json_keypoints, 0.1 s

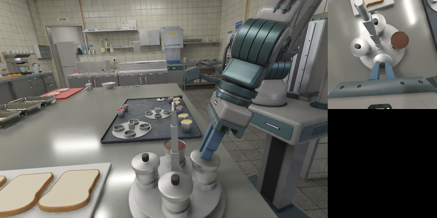R 556 271 968, 32 -14 -94, -44 -90 -1, 14. Camera 728 522 1170, -29 -90 -33, -95 32 -5
{"arm": {"points": [518.4, 288.2, 1080.2, 563.9, 286.7, 967.8, 548.8, 256.1, 967.3]}}

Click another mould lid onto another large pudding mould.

{"arm": {"points": [526.3, 283.6, 1078.8, 562.0, 279.5, 963.9, 553.2, 261.5, 963.5]}}
